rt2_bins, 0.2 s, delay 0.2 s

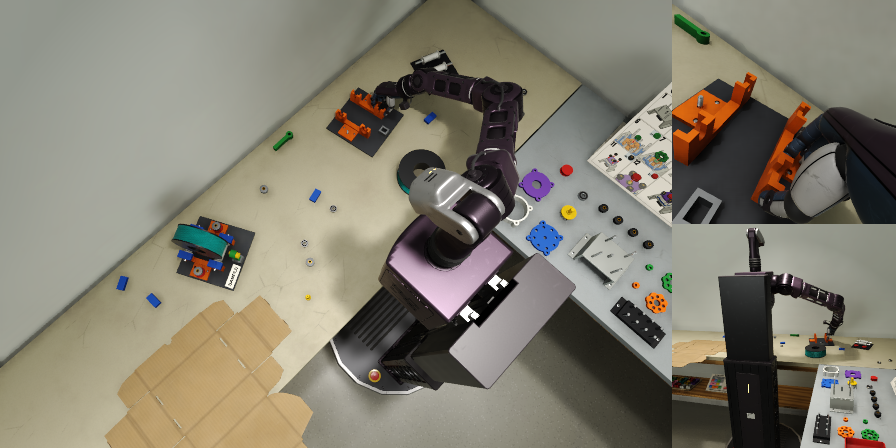R 495 -370 43, -4 25 -97, 99 15 -1, 17, tips 12 18 104, 12 58 105, 6 38 53, -8 36 47, -18 35 43. Base. Camera 45 253 1305, 21 -20 -96, -70 -71 -1

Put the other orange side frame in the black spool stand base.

0 128 128 128 128 128 128 178 128 124 128 128 132 128 128 128 128 128 128 128 128 128 128 128 128 128
